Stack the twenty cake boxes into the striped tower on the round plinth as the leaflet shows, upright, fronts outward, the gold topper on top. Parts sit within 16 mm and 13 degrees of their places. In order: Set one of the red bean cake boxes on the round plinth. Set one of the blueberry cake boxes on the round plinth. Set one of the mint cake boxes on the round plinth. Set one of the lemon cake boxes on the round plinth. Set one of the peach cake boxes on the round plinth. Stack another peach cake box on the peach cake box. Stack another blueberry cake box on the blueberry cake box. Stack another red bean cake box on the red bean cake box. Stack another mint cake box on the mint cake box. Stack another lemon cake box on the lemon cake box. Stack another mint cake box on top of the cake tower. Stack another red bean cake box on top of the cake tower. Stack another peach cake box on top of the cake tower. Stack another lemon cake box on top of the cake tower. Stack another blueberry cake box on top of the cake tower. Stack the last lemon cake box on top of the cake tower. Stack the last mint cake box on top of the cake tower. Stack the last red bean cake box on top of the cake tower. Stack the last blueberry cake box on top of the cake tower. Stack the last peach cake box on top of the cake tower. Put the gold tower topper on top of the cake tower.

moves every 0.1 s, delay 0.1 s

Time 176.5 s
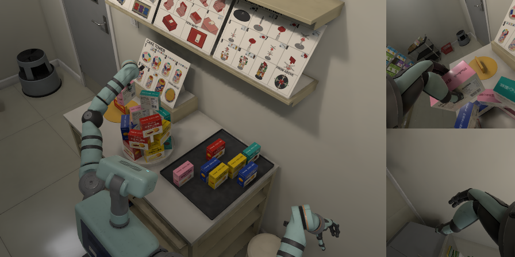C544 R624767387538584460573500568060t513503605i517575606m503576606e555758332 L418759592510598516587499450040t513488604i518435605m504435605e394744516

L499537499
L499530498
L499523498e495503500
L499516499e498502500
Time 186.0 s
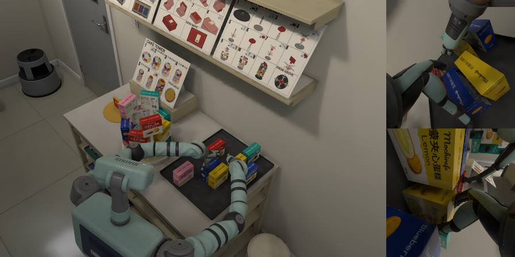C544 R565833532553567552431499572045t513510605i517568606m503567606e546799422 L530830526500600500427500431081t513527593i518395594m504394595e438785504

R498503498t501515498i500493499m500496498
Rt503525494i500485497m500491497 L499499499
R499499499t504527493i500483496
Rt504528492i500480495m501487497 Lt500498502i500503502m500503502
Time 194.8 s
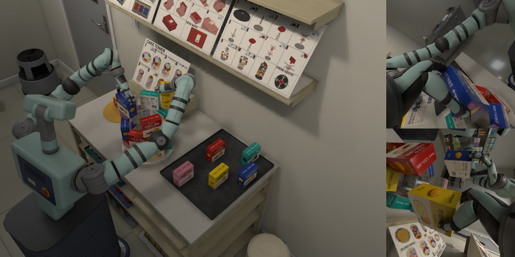C544 R472749578492567573401500490041t513512604i517566606m504566606e468757498 L425746558499600500432499574081t512517600i518406601m503407603e353745580

hold
hold
Lt499488503i499515504m500507501
Lt499489503i499514504
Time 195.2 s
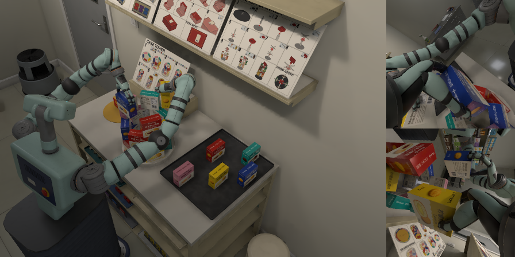C544 R472749578493568573401500490041t513512604i517566606m504566606e468757498 L425746558499600500432500574081t513518600i518406601m504407603e353745580

Lt499491503i499513504m500506501
R497499499 L497499500t499490503i499514504
R494499502501499500500 L494499502499499500500m500507501
R492502504501498500500 L492502504498499500500
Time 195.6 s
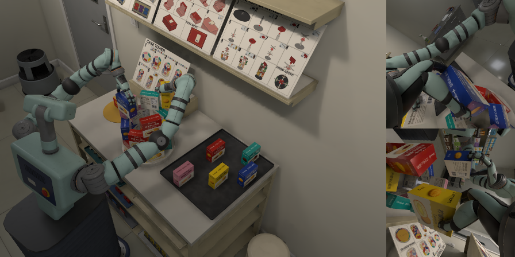C544 R472750578492567574401500489041t513512604i517566606m504566606e468757498 L425747558499600500432500574081t513518600i518406601m503407603e352746580

R491510504501498499500e497515507 L491510504497499500500t499489503
R492520503 L492520504497499501500t498488503i500515504
R495531502501499500500 L495531503
R497538500 L497537500m501508501
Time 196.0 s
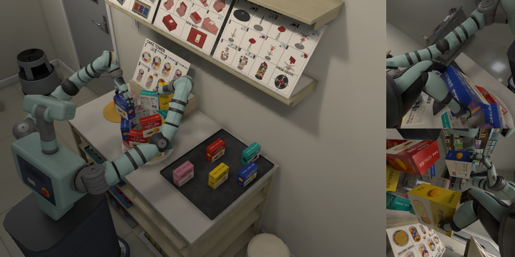C544 R469757580491566574401501487041t513512604i517566606m504566606e469767499 L422754560499600496431502572081t513517600i518406601m503407603e349754585

R498537499 L498536499500500500500t498487504i499516505
R498532499 L498532499t499487504
R498525499 L498525499i499517505
R498520499 L498520499
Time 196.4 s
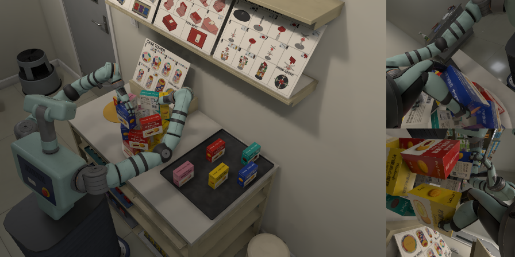C544 R469773580491566575401501487041t513512604i517566606m504566606e471779496 L422770560499600496431502572081t512518600i518406601m504407603e347765589

R498515498 L498515499
R498510499 L499510499t499487503i499516504m500508501
R499505499 L499504499
R499501499t500509499i501494499m500496499 L498502500t501490503i499510503m500505501
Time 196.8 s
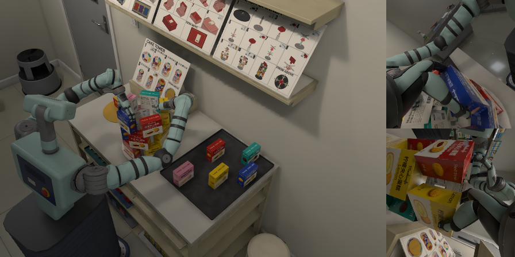C544 R468779580491566575401501487041t513512604i517566606m504566606e471783495 L422776560499600496431502572081t512517600i518406601m504407603e346769589

R498500499t500503500i500498500m500499500 Lt500498501i500503501m500502500
Rt500499500i500501500m500501500 L498500499t500502500i500499500m500499500
Rt500499500i499502500m500502500 Lt498502499i500499500m500499499
Rt500499500i500502500m500502500 L499499500t500502499i500500499m500499499
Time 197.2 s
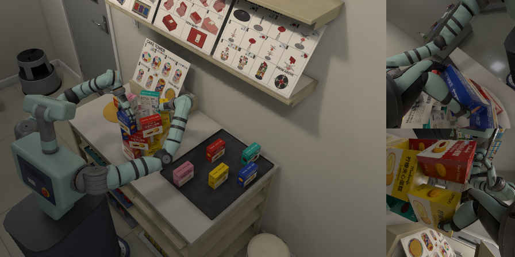C544 R468780580491566575401501487044t512510605i517567606m503567606e471784495 L421777560499600496431502572081t513519599i518403600m504405603e346769590

Rt500498500i500503500m500503500 Lt499502498i500500499m500499498
Rt500494500i500506500m500506500 Lt502505496i500495496m500493495
Rt500492500i500508500m500508500 Lt499508493i500491493m500490493
Rt500494500 Lt498507494
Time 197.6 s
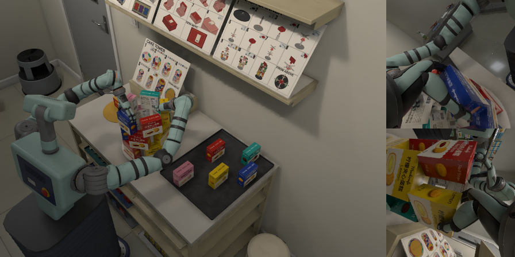C544 R469780580490566575401501487052t512507605i517571606m503571606e471784495 L422777560499600496431502572081t513523596i518400597m504401599e346769589

R499498499t500497500 Lt499502498i499496497m500496497
R500498499
Li500501501
Li500501501
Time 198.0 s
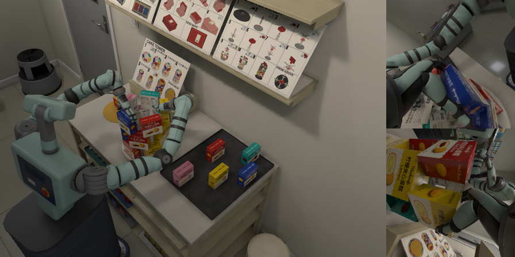C544 R469780580490566575401501487061t512502605i517576606m503576606e471784495 L422777560499600496431502572081t513527593i518394593m504395595e346769590

hold
hold
R498497499 L498497499
R498496499 L498496499
R498489499 L499489499
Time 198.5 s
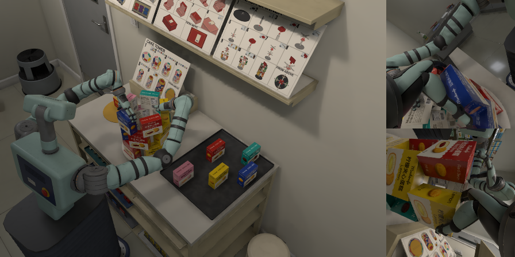C544 R469780580491566575401501487061t512502605i517576606m503576606e471783495 L422776560499600496431502572081t513527593i518395594m504395595e346769590

R499479499 L499480500
R499474499 L498475499
R498474499 L498476499
R497479499 L498482500
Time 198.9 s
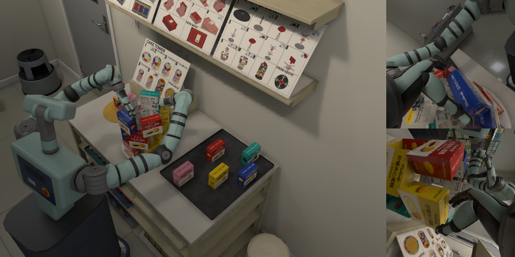C544 R469770580490566575401501487061t512502605i517576606m503576606e471776496 L422767560499600496431502572081t513527593i518395594m504395595e347762588

R498486500 L499488500
R499492500 L499493500
hold
hold
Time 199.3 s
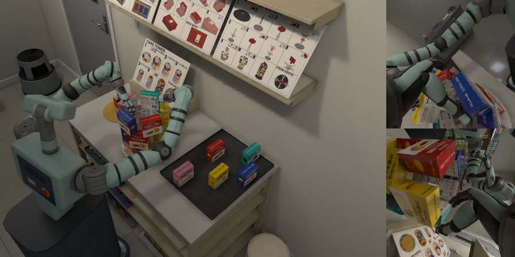C544 R469767580491566575401501487061t512502605i517576606m503576606e470773497 L422764560499600496431502572081t513527593i518395594m504395595e347760588

R499498498500501500500
R503498494499505500500
R509499488498510500500
R520498477496519500500
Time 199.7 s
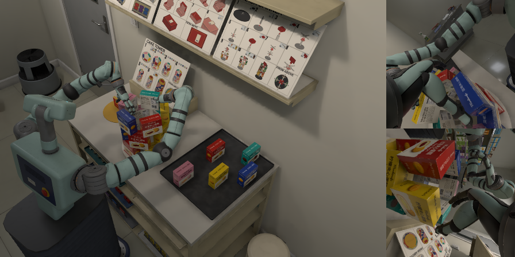C544 R471767578497567574400501495061t512502605i517576606m503576606e472775494 L422764560499600496431502572081t513527593i518395594m504395595e347760588

R530498468494527500500
R536498462493532501500
R539498460493535503500
R540497460493536504500
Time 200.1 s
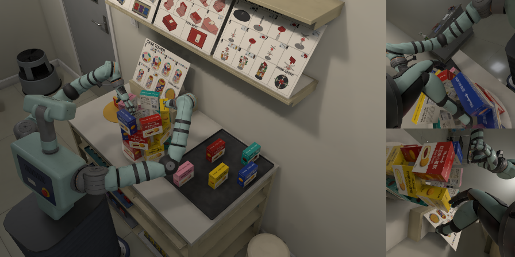C544 R488767562528574561409501541061t512502605i517576606m503576606e480776474 L422764560499600496431502572081t513527593i518395594m504395595e347760588

R541497461493537504500
R541499462494537505500
R541501461495536506500
R542505461496536506500
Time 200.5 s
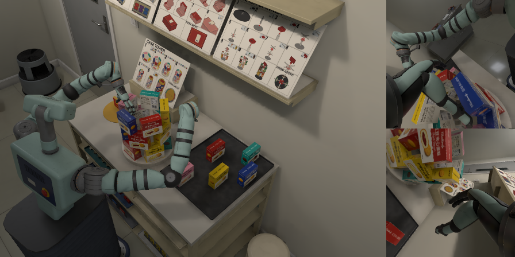C544 R508767544548582531445500583061t512502605i517576606m503576606e483772457 L422764560499600496431502572081t513527593i518395594m504395595e347760588

R542511461497537507500
R541516462498537507500
R540519464498537507500
R535520469500536507500
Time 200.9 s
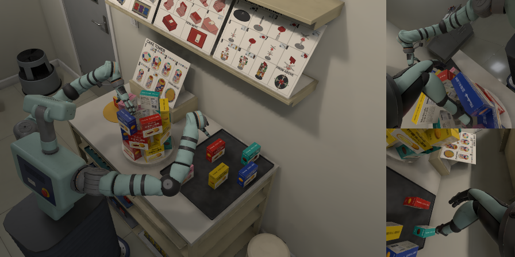C544 R528775527547588501498500600061t512502605i517576606m503576606e482769446 L422764560499600496431502572081t513527593i518395594m504395595e347760588

R529521474501536507500
R523521480502537507500
R517521485503537507500
R510522491504537506500
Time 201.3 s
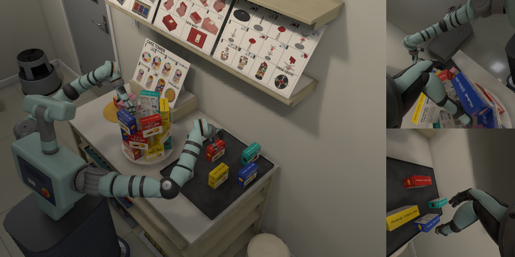C544 R539785517531593481552500586061t512502605i517576606m503576606e482769444 L422764560499600496431502572081t513527593i518395594m504395595e347760588

R505522496504537506500
R502521499505537505500
R499521501506536504500
R499521501507536503500
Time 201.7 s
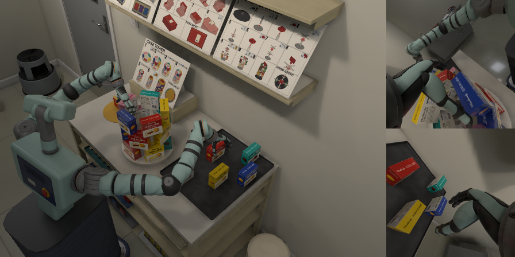C544 R541794515513596477586501551061t512502605i517576606m503576606e482770448 L422764560499600496431502572081t513527593i518395594m504395595e347760588

R499521500507537502500
R499521500507537500500
R498521500507537499500
R498521499507536499500
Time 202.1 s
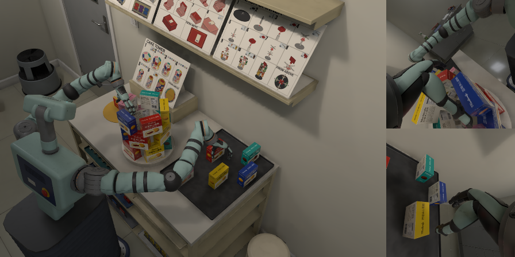C544 R540805515498599486599500490061t512502605i517576606m503576606e483775458 L422764560499600496431502572081t513527593i518395594m504395595e347760588

R498520499507535498500
R498518499506532497500
R497515499505527497500
R497511499504522497500
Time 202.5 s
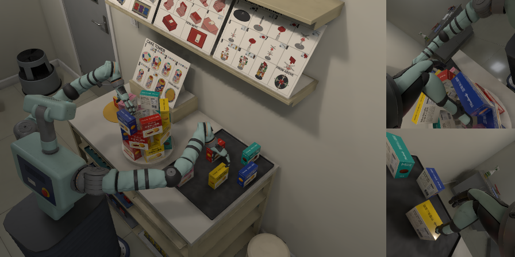C544 R541813515497600496586501448061t512502605i517576606m503576606e482778465 L422764560499600496431502572081t513527593i518395594m504395595e347760588

R497508500503517497500
R497505500501512498500
R498502499501507499500
R498500499501503499500
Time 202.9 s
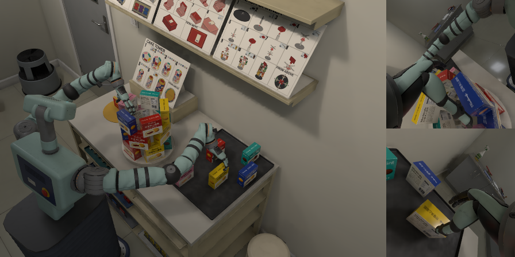C544 R540818516499600500571501429061t512502605i517576606m503576606e481780470 L422764560499600496431502572081t513527593i518395594m504395595e347760588

hold
hold
R498504500
R498511500
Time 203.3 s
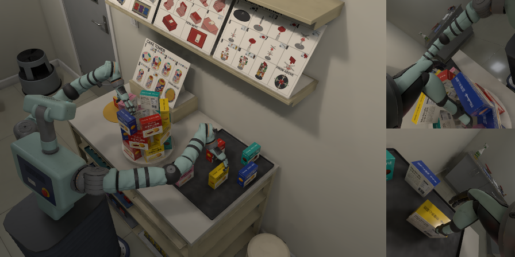C544 R540819516500600501570500429061t512502605i517576606m503576606e481780470 L422764560499600496431502572081t513527593i518395594m504395595e347760588

R498520500499500500500
R498527500t500502500i500499500m500498500
R498526499t500507500i500493500m500492500
R498520499t500511500i500489500m500488500
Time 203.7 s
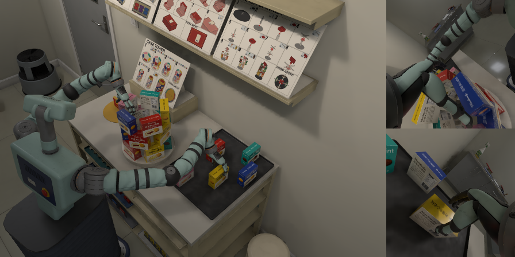C544 R540829516500600499570500429060t512503605i517576606m503575606e480784471 L422764560499600496431502572081t513527593i518395594m504395595e347760588

R498513499t500511500i500490500m500493500
R498506499t500503500i500496500m500494500
R498501500t501503499i500498499m500497499
R498500500t501515498i500491498m500494498
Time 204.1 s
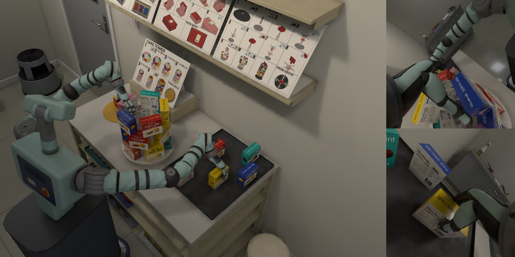C544 R540834516500600500570500429044t512510605i517566606m503566606e480787471 L422764560499600496431502572081t513527593i518395594m504395595e347760588

Rt502526494i500484496m500491497
Rt502529493i500482496m500489497
R498498499m500488497
R498496499t502525494i500484497m500489498
R498492499t502522495i500486497m500490498
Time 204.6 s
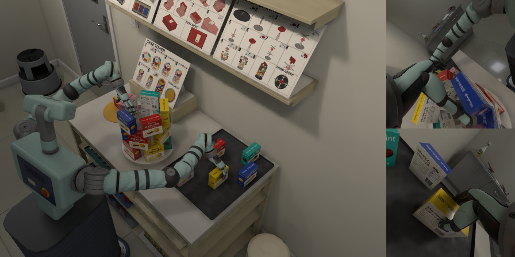C544 R540834516500600500570500429040t512512604i518564605m503565605e480787471 L422764560499600496431502572081t513527593i518395594m504395595e347760588

R498478499t502519496i500488498m500492498
R498462500t501516498i499490499m500493499
R497447500t501514498i499492499m500494499
R497436498t500512498i499493499
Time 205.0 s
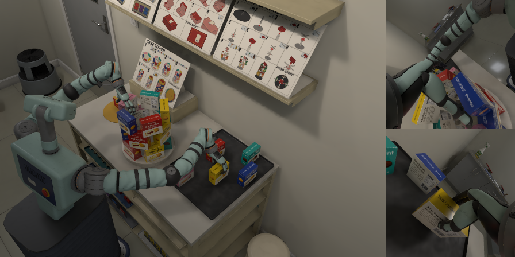C544 R541820516500600500570500429040t513512604i517564605m503565605e481781470 L422764560499600496431502572081t513527593i518395594m504395595e347760588

R493431495500497500500t500511499i500494499m501495499
R488429490500492500500e502463485
R480429482500485499500t500513498i500493499e501453466
R472429475500479500500t501515498i500492499m500494499e496449453 Le502501499
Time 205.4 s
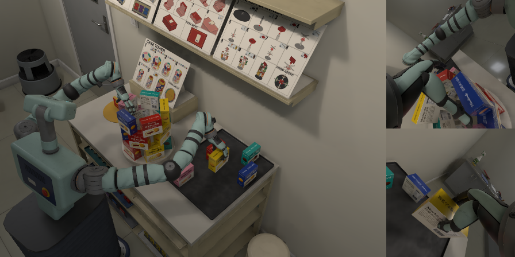C544 R536790512502600500579499438041t512511604i517564605m504565605e482764461 L422764560499600496431502572081t513527593i518395594m504395595e347760588

R470432473499478501500t501517498i500491499e491457458
R473436475499481502500m500493499
R479443482500485502500m500493498
R485451488500489501500t501515497e492479491
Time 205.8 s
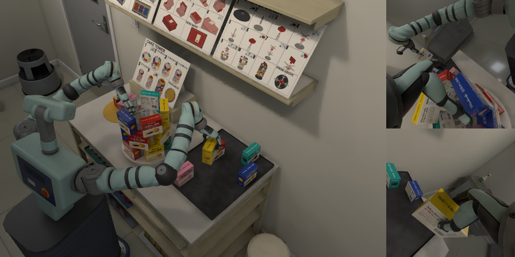C544 R526765502501600500592499461041t512512605i518565605m504565606e479751447 L421764560499600496431502572081t513527593i518395594m504395595e347760588

R491462493500493500500t501514498i500492499e493480498
R495470496500497500500t501513498m500494499e495484505
R497480498i500493499e498491508
R497488500e499494506
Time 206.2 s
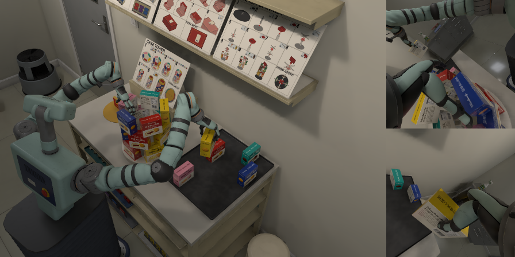C544 R524750499500600500595500470041t513511605i518564605m503565606e476742445 L422764560499600496431502572081t513527593i518395594m504395595e347760588

hold
hold
hold
hold
hold
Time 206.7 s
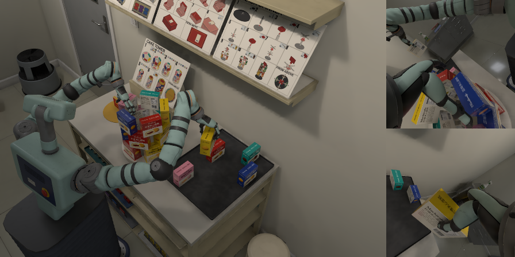C544 R523749499500600500595500469041t513511605i518565605m503565606e475741446 L422764560499600496431502572081t513527593i518395594m504395595e347760588

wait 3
B499499502
B498497509
R498497500 B496493518
B493489527
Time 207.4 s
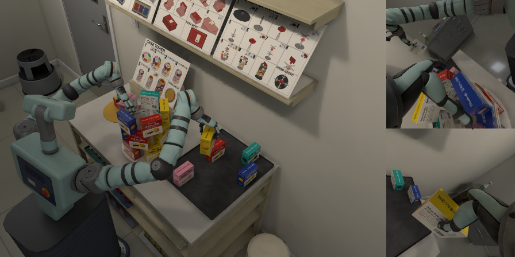C544 R523749502501600500596500471041t513511605i518565605m503565606e477741448 L420764560499600496430502571081t513527593i518395594m504395595e345760586

B491486535
R498498497 B489483544
B487480552
B486477559
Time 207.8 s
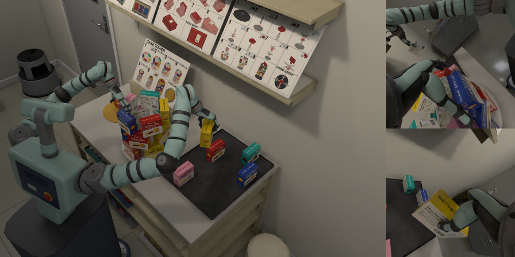C544 R522749515500600500599500483041t513511605i518565605m503565606e482741457 L413764561499600496422502562081t513527593i518395594m504395595e333760577

B484474565
B483472570
B482470574
B482469577
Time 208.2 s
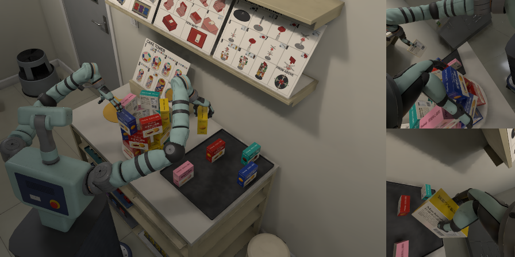C544 R515749538500600500600500503041t513511605i518565605m503565606e489741473 L399764560500600496411502545081t513527593i518395594m504395595e318760559

B481468579
B481467580
R498498499 B481468580
Rt499513498 B482469579
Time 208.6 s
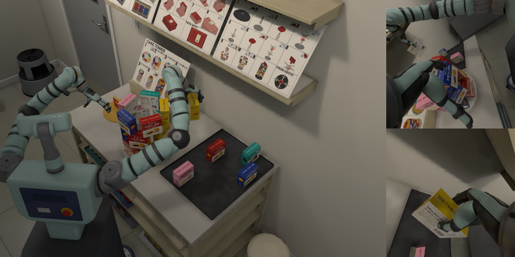C544 R502749562500600500596500527041t513511605i518565605m503565606e492741493 L384764556501600496402502522081t513527593i518395594m504395595e305760535

B482469576
B483471572
B484473567
B485475562
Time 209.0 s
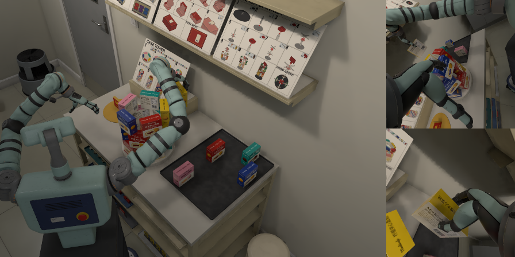C544 R485749582500600500587500548041t512511604i518564605m503565606e490741512 L371764549502600496400502499081t513527593i518395594m504395595e299760511

B486478556
B488481548
Rt501514498 B490484540
B492488531
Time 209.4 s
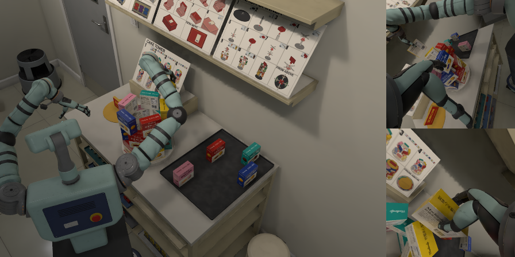C544 R470749593500600500578500562041t512511604i518564605m503565606e487741524 L363764542503600497401502483081t513527593i518395594m504395595e298760494

B495491522
B497495513
hold
hold
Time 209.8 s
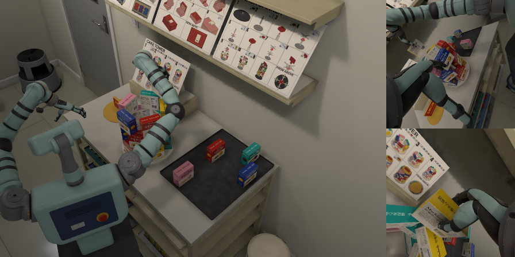C544 R464749596500600500575500567041t512511604i518564605m503565606e485741528 L360764539503600497403502477081t513527593i518395594m504395595e298760489

hold
Rt502513498i499493499
hold
hold
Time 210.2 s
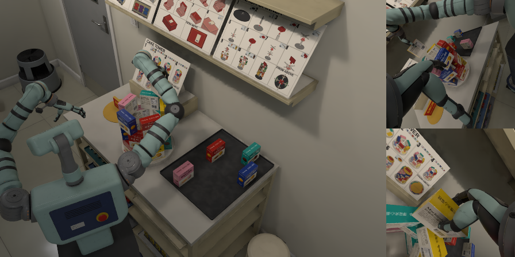C544 R464749596500600500575499567041t512511604i517565605m503565606e486741527 L360764539503600497403502477081t513527593i518395594m504395595e298760489

hold
hold
R497499498500500499500
R496501499499499498500
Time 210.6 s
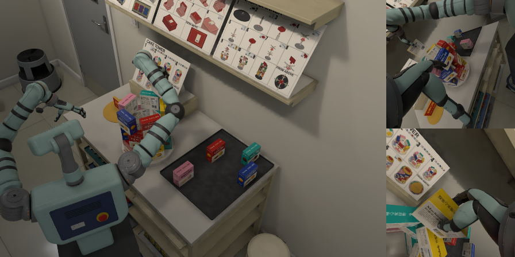C544 R464749596500600500575500567041t513511604i517565605m503565606e486741527 L360764539503600497403502477081t513527593i518395594m504395595e298760489

R496505499499499498500e498499501
R496510499500499498500
R497510498
R499508498
